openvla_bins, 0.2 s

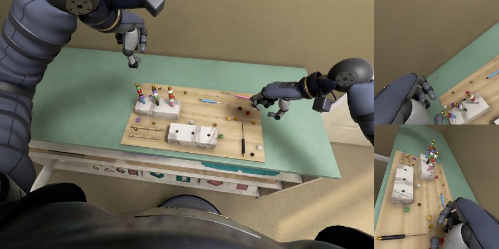R 250 -37 546, -7 59 80, -79 -52 32, 13, tips 17 27 107, 17 66 107, 6 43 74, -10 40 66, -21 39 60. L -120 -172 428, 0 50 86, -14 86 -50, 17, tips 17 -24 106, 17 -67 108, 6 -44 74, -10 -40 66, -21 -39 60. Base. Head 8 60. Camera 611, 0 -50 -86

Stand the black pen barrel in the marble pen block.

124 142 141 126 117 113 29 129 130 128 128 129 129 128 128 128 128 128 129 128 128 129 128 128 128 128 128 128 38 128 128 128 128 128 128 128 128 128 128 128 128 128 128 128 128 128 128 128 128
